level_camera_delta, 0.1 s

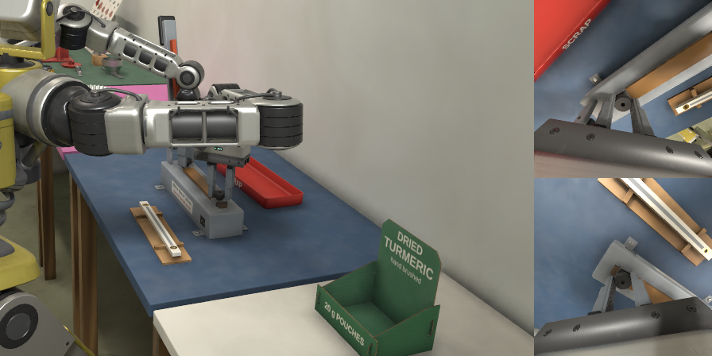R -60 552 1385, 0 100 0, -96 0 30, 27. L -156 552 1588, -1 100 0, -39 0 -92, 27. Base. Camera 640, 3 35 94, 100 -8 0

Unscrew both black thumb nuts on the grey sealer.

R500500501500500500497 L500500500500500500497 B500500500
